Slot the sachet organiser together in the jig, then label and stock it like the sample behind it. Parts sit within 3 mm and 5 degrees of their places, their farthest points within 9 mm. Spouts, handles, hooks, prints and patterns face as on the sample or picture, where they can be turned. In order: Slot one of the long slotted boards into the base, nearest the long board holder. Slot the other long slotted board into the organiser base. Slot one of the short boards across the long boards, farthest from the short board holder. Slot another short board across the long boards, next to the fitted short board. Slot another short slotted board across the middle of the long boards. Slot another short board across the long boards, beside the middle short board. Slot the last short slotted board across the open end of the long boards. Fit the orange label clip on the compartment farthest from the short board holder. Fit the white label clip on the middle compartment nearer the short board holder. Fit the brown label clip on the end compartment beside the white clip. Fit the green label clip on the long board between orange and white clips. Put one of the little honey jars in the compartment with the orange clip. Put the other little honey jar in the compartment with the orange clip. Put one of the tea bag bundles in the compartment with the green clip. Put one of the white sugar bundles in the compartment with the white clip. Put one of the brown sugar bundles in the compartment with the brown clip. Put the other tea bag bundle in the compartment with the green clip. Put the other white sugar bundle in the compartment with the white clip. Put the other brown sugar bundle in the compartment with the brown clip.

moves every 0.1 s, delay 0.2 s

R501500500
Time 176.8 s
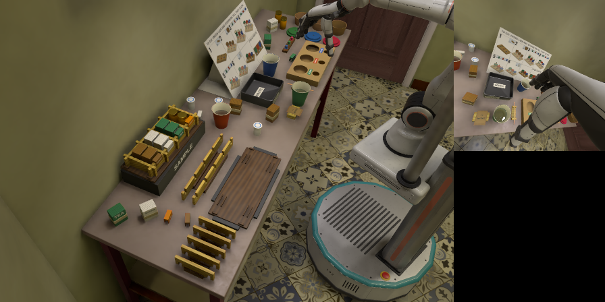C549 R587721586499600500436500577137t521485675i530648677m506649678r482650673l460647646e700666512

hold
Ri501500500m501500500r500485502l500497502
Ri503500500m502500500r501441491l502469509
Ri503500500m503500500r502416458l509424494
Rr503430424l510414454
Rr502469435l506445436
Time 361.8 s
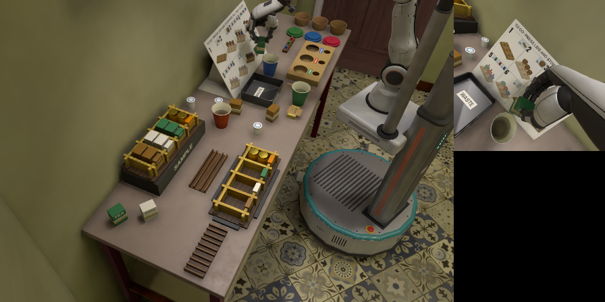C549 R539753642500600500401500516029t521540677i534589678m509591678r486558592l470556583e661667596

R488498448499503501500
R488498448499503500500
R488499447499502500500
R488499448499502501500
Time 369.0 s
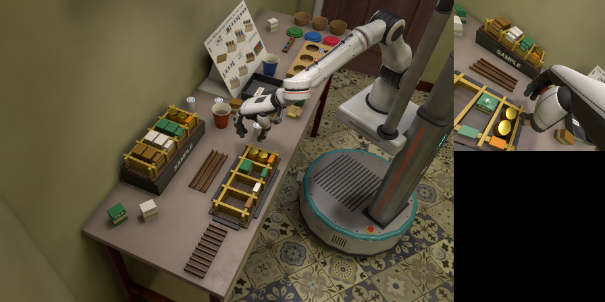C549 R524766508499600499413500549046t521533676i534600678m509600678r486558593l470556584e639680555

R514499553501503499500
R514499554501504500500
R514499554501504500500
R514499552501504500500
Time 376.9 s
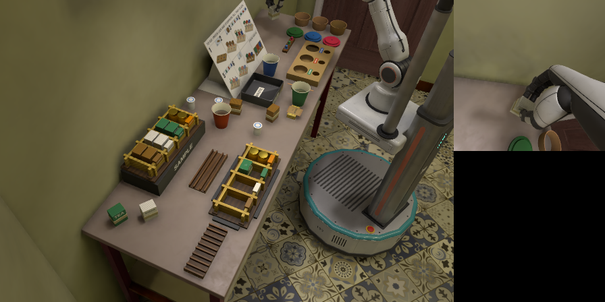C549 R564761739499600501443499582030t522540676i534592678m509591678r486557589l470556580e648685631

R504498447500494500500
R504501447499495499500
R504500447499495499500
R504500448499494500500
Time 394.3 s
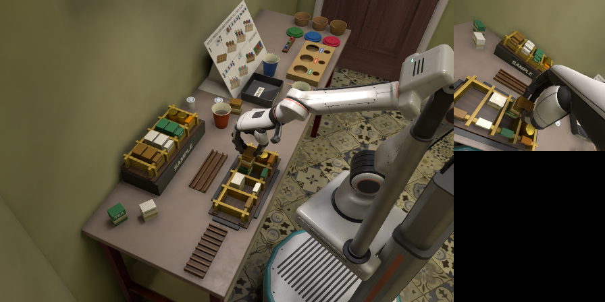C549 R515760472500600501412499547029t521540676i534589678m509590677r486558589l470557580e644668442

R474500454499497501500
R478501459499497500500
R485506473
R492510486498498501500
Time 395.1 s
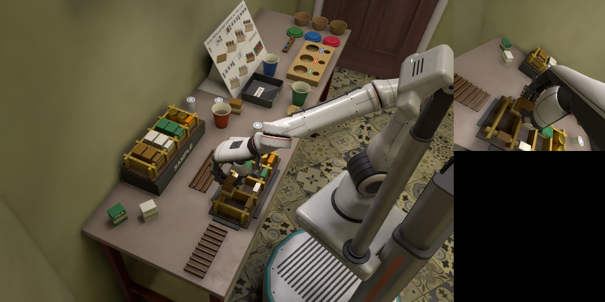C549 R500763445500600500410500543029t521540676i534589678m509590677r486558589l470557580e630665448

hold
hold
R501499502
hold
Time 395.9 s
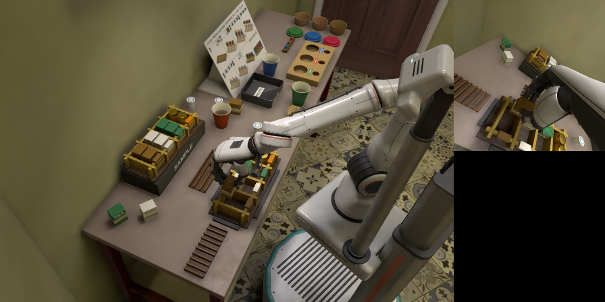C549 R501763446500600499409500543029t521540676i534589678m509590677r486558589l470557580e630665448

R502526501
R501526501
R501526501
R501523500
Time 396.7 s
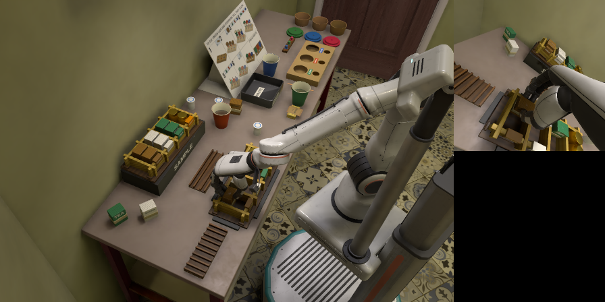C549 R501781446500600500410500543029t521540676i534589678m509590677r486558589l470557580e621664447

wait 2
Rm500499500
Rt500501500i499501500m500501500r499500501l500499501
Rt500498500i500505500m500505500r499500503l500500502
Rt500496500i500507500m500507500l500500502
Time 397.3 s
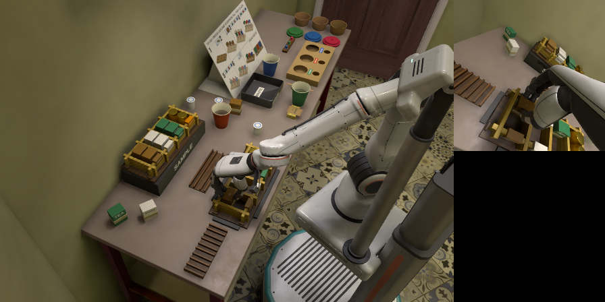C549 R501781446500600500410500543029t521540676i534589678m509590678r486558589l470557580e621664447

Rt500496500i500506500r500500503l500500503
Rr500500503
R501498501r500499502
R500489501l501499501
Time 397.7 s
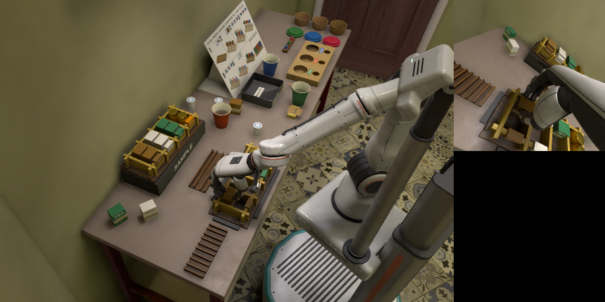C549 R501781446500600500410500543039t521536677i534596678m509596678r486558591l469557583e621664447

R496480500500498500500
R480481497501492500500
R463487494502487499500t500497500i500503500m500503500
R451495492502484499500t500492500i500509500m500509500
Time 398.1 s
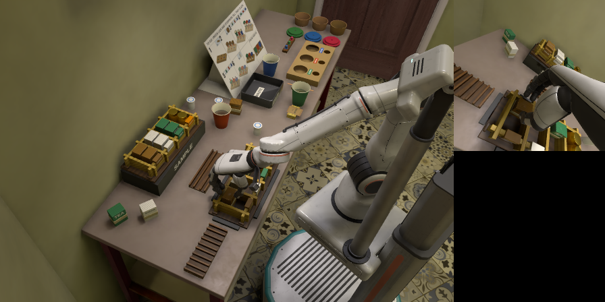C549 R499776446500600500409500541040t521535677i534597678m509597678r486557594l470555585e621664447

R447499492502482500500t500491500i500509500m500510500
R446501492503481500500
R447501492503481501500m500502500
R446501492502481502500i500501500
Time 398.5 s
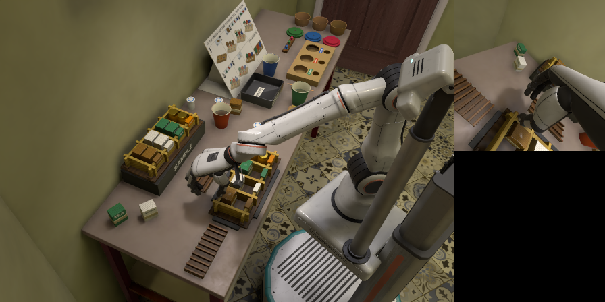C549 R478774442502600504401501517057t521528677i534606678m509606678r486557594l470555585e600665446

R447501492502481502500
R446501492502481502500
R447501492501481503500
R446501492501481503500
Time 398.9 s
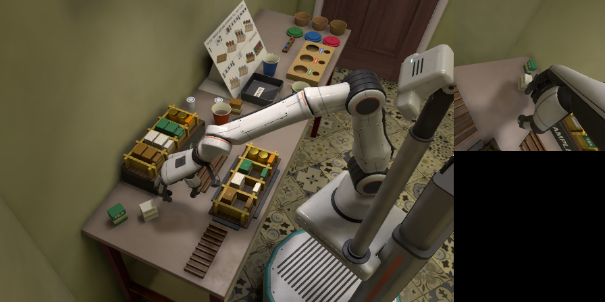C549 R457775439501600509400502491060t521526677i534607678m509607678r486557594l470555585e584670445

R447501492502481503500
R449501491501482503500
R450501492501482503500
R455501493501484503500
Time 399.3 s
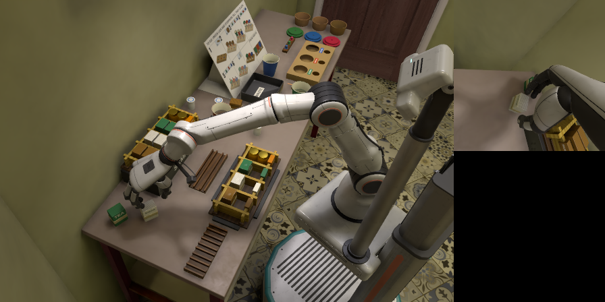C549 R433775435497599512407502463060t521526677i534607678m509607678r486557594l470555585e563681446

R461501494501486503500
R467500495500489503500
R474500496500491503500
R484500497500494502500
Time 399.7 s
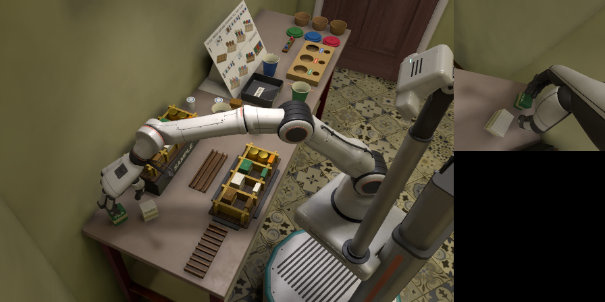C549 R413776432492599513419501441060t521526677i534607678m509607678r486557594l470555585e545699447

R494499498
R499498500
hold
hold
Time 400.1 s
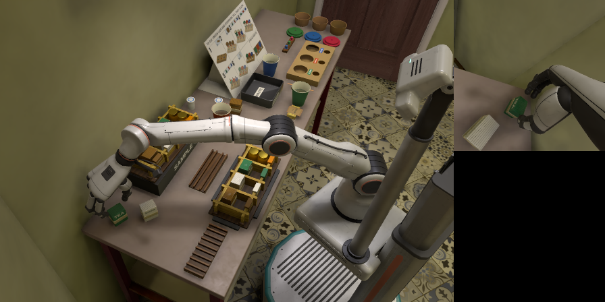C549 R405776430489599513425500434060t521526677i534607678m509607678r486557594l470555585e537711448

hold
hold
R502498499
hold
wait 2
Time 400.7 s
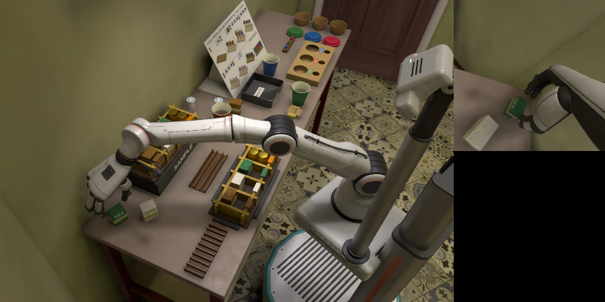C549 R405776430489599513425500434060t521526677i534607678m509607678r486557594l470555585e537710448

R502505499
R502510499
R501514499
R501513500
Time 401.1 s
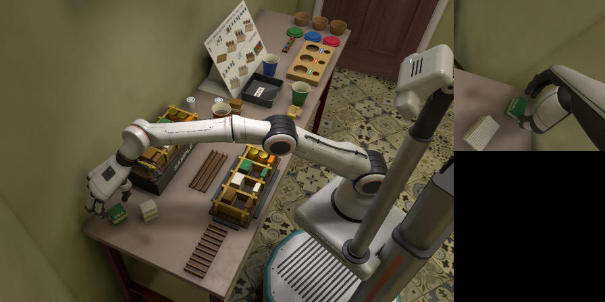C549 R405778430489599513425500434060t521526677i534607678m509607678r486557594l470555585e537710448

R502511500
R502507500
hold
hold
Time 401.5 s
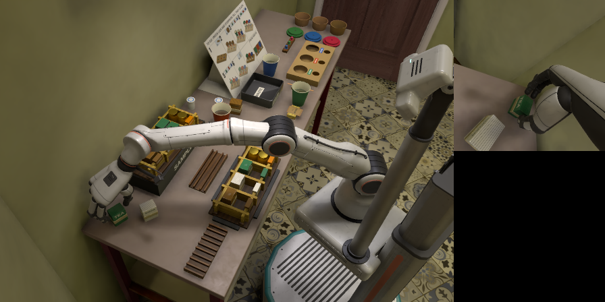C549 R405784430489599513425500434060t521526677i534607678m509607678r486557594l470555585e537711448

Rt500503500i500498500m500498500
Rt500505500i500496500m500495500
Rt500505500i500496500
Rt500504500i500496500m500495500
Rt500504500i500496500m500495500
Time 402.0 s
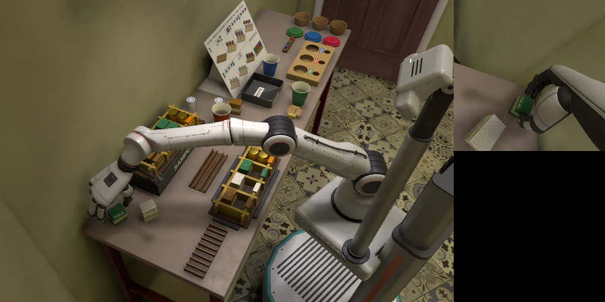C549 R405784430489599513425500434055t521528677i534605678m509605678r486557594l470555585e537711448

Ri500496500
Rt500501500i500500501m500499500
Rt500502500i500499500m500499500r500500498l500500498
Rt500503500r500501497l500501497
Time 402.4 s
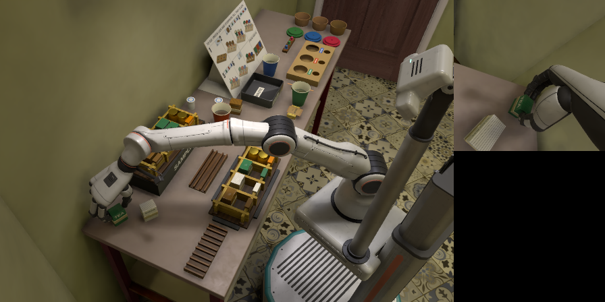C549 R405784430489599513425500434046t521533677i534600678m509599678r486557594l470555585e537711448

Rm500498500r500501496
R501497500i500498500l501501498
R502489500t500503500
R502478500m500498500r500500499
R503463501t500503499l500500499
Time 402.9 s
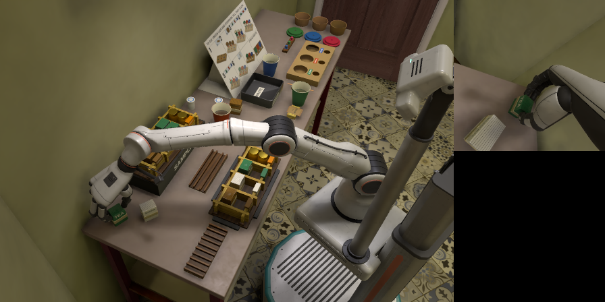C549 R405783430489599513425500434044t521534677i534599678m509598678r486558590l470557581e537711448

R508456502i500498499m500497499
R521460507500498500500
R535471512500497500500i500498500r500500501l501499501
R544482516500496500500t500503500m500498500
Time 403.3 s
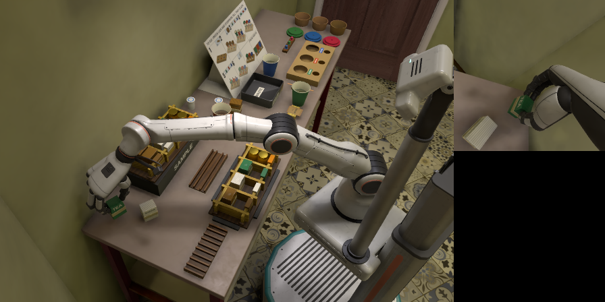C549 R406770430488599513425500434042t522535677i534598678m509597678r486558589l470557580e539708448

R548492516500495500500
R550498517500495499500r500501499
R552499518500495498500
R553498519500495498500t500502500
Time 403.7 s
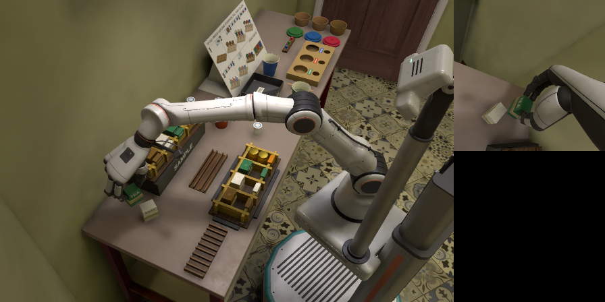C549 R422762436486598512429499430041t522535677i534597678m509597678r486557590l470556581e554688450

R553499519500495498500r500500501
R554498519500495498500
R554499519500495498500r500499502l500500501
R554498519500494498500
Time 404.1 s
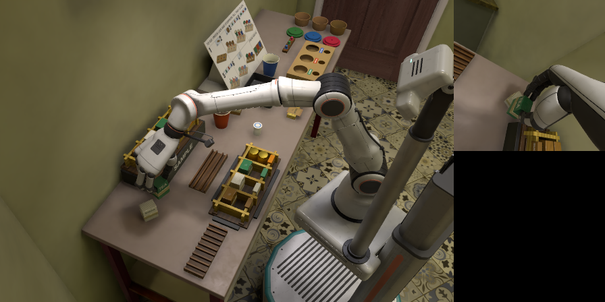C549 R447762445485598511435498424041t521535677i534597678m509596678r486558590l470556581e576673453

R553499519500494498500l500500501
R553499520500495498500
R552499519500495498500r500500501
R553498519500495498500l501500501
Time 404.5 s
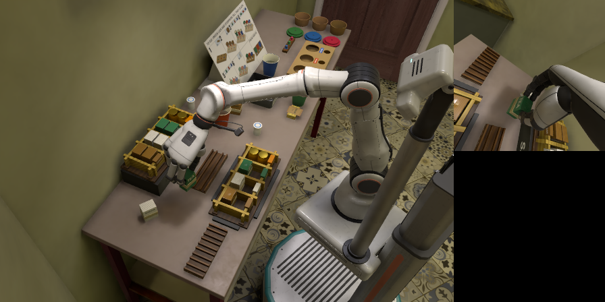C549 R467761452484598510440498420041t521535677i534597678m509596678r486557591l470556582e589668453

R553498519500495498500
R553499519501495498500
R553499519501494497500
R552499519500494497500
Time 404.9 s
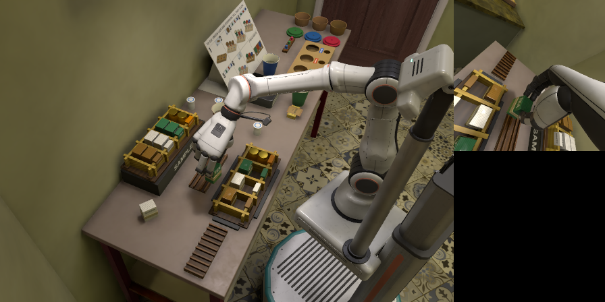C549 R489760460483598508446498416040t521535677i534597678m509596678r486557592l470556583e605664451

R552499520500495497500
R550499519500496498500
R545499517500496498500
R534504513500496497500
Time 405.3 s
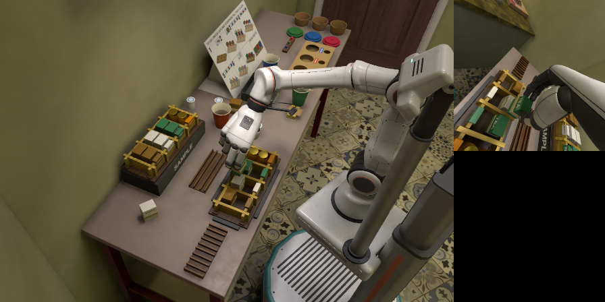C549 R512760469482598508453498411040t522535677i534597678m509596678r486557592l470556583e618664445

R519510508
R508510503
hold
hold
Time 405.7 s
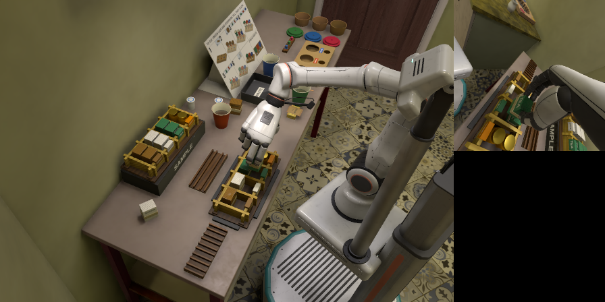C549 R526762474483598507458499409040t522535677i534597678m509596678r486557592l470556583e622664441

hold
hold
R500500501
hold
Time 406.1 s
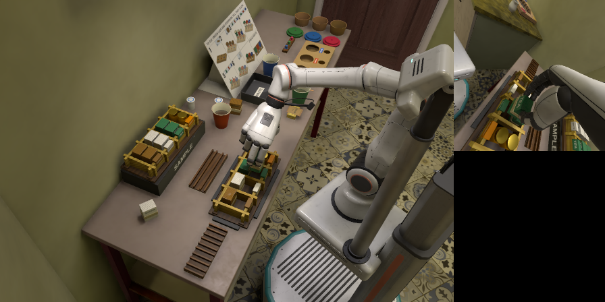C549 R527763474484598507458499409040t522535677i534597678m509596678r486557592l470556583e622664441

R500500501
hold
hold
R500509501500499500500
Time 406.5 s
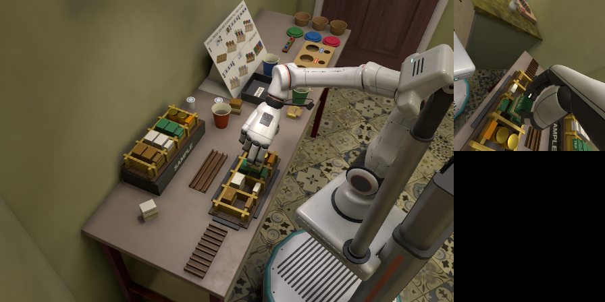C549 R526763474484598507458499409040t522535677i534597678m509596678r486557592l470556583e621664442

R500518501
R500524501
R501526500
R501525500
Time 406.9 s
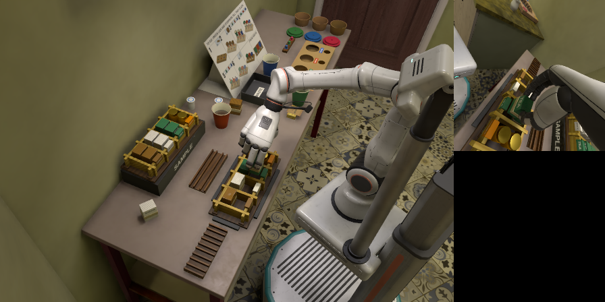C549 R526768474484599507459500409040t521535677i534597678m509596678r486557592l470556583e620664443

R501522500
R501516500
R501510500
R501504500
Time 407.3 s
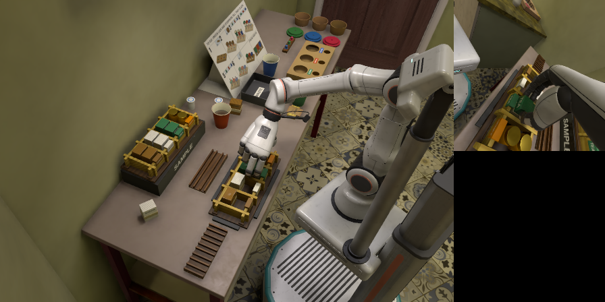C549 R526780474484599506458499409040t521535677i534597678m509596678r486557592l470556583e614664447

hold
hold
R501500501t500501500m500499500
Rt500498500i500502500m500502500r500500501l500500501
Rt500496500i500505500m500506500
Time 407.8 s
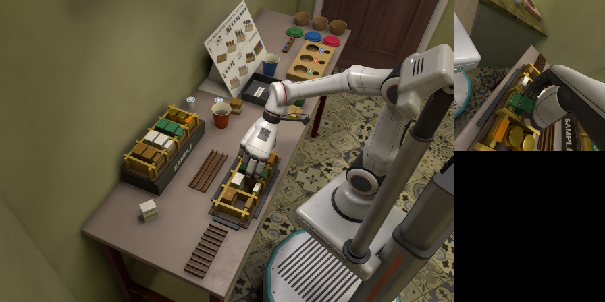C549 R526781475484599507459499409041t521535677i534597678m509596678r486557592l470556583e614664448

Rt500495500i500506500m500506500r500500502l500500501
Ri500506500
Ri500506501
Ri500503500
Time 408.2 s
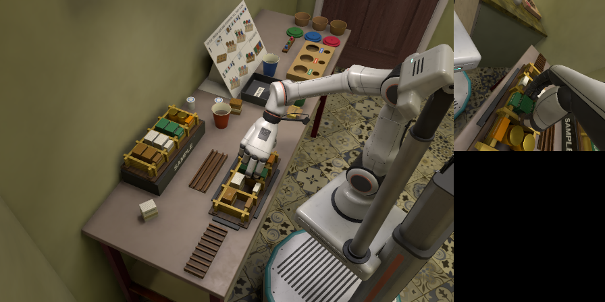C549 R526781475484599507459499409050t521531677i534601678m509602678r486557594l470555584e614664448

hold
R501500501i500502500
Ri500501500
hold
hold
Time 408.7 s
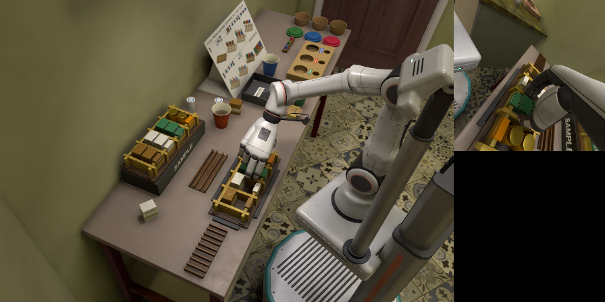C549 R526781475484599507459499409053t521530677i534605678m509603678r486557594l470556584e614664448

R501494500i500499500
R501485500
R493478497500501500500i500498500
R480476492500504499500
R466482487499506498500t500496499i500503500m500504499
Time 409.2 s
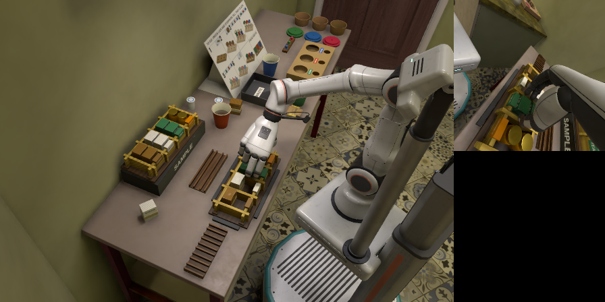C549 R526778475484598507459499409053t521530677i534604678m509603678r486557594l470556584e615664447

R456492482499508498500
R451501480498509498500t500497500
R451503479498510499500
R451503479498510500500
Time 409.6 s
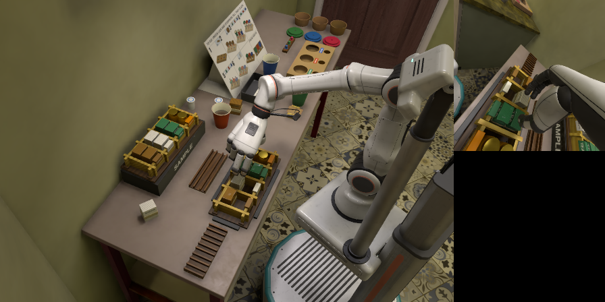C549 R513771469488599507451500413058t521527676i534606678m509606678r486557594l470556584e613664448

R451502479499510501500
R451502480499510500500
R452502480498510500500
R451503480498510501500
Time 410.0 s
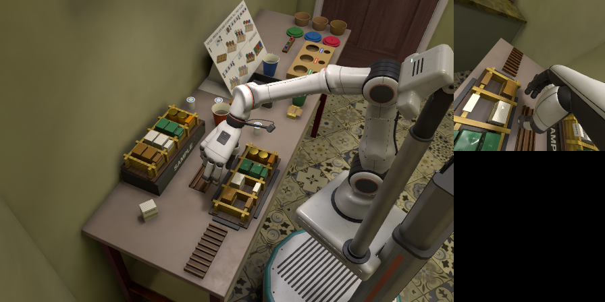C549 R491772460493600507439501421060t521526677i534607678m509607677r486557594l470556584e600665453

R451503480498509501500
R450502479498509501500
R451502480498510501500
R451502480498510501500
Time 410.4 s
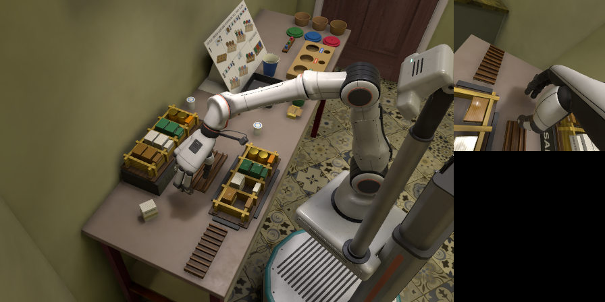C549 R470774451497600505428501431060t521526677i534607678m509607677r486557594l470556584e585669454

R451503480498510501500
R453503480498509501500
R456503482498509501500
R465501486498507501500
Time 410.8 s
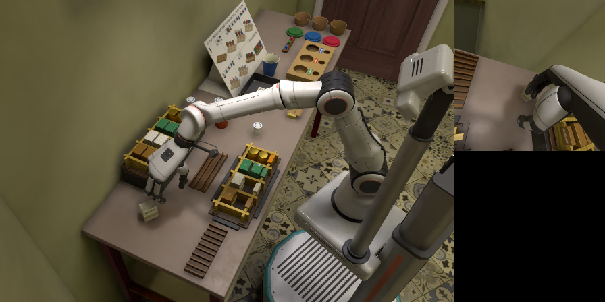C549 R446775441500600502418501443060t521526677i534607678m509607677r486557594l470556584e566679452

R475501490498505502500
R486500494499503502500
R495500497
hold
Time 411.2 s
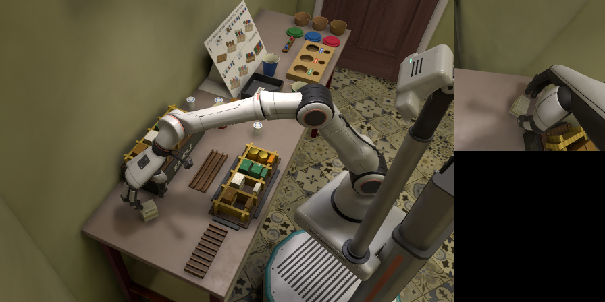C549 R432776435501600499413501451060t521526677i534607678m509607677r486557594l470556584e557685450

hold
R501499501
R501502501
R501507501
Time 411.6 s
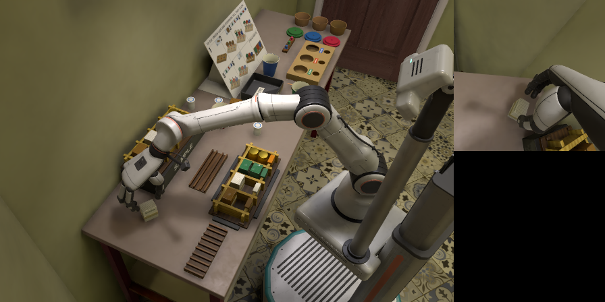C549 R431776434500600499412500452060t521526677i534607678m509607677r486557594l470556584e557685450

R501512500
R501514500
R501512500
R501508500
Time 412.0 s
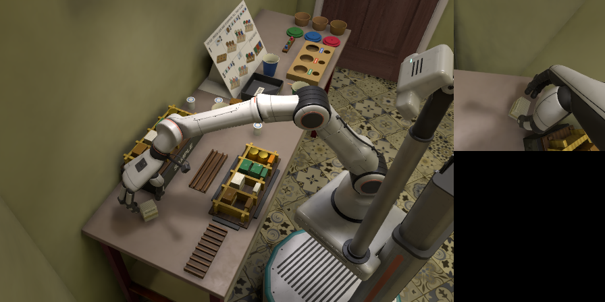C549 R431780435500600499412500452060t521526677i534607678m509607677r486557594l470556584e556687450

R501505500
hold
hold
Rt500504500i500498500m500498501
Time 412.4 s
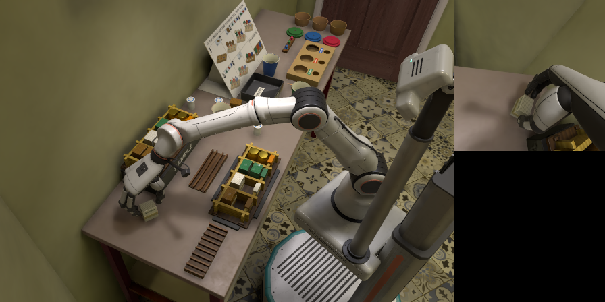C549 R431784435500600499412500452060t521526677i534607678m509607677r486557594l470556584e555687451

Rt500507500i500495500m500496501
Rm500495500
Rt500505500i500495500m500494500
Rt500504500i500495500m500495500
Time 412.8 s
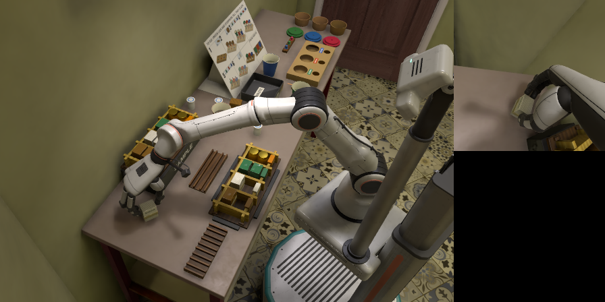C549 R431784435500600499412500452052t521531677i534603678m509604678r486557594l470556584e555687451

Rt500502500i500499500m500499500r500500499
Rt500503499i500499500m500499499r500500497l500500498
Rt500504499i500499500m500498499r500500496l500501497
R502497500
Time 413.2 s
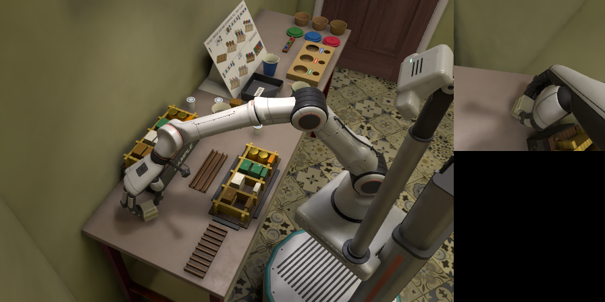C549 R431784435500600499412500452045t521534677i534600678m509600678r486557594l470556584e555687451

R503489500r499501497l501500498
R506479503500499501500
R517470510500495501500
R529468517500491500500l500500499
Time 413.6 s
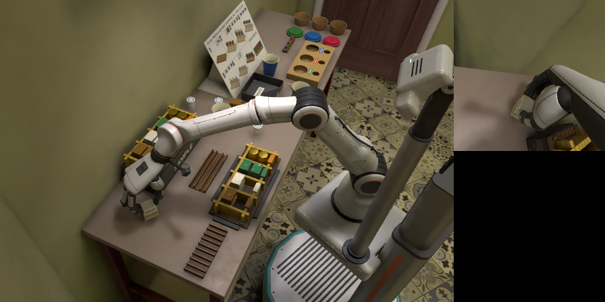C549 R431782435500600500413499451042t521536676i534599678m509598678r486558589l470556581e556687451

R538469520500489499500
R543472520500489499500
R548475519500488499500
R551479517500488498500
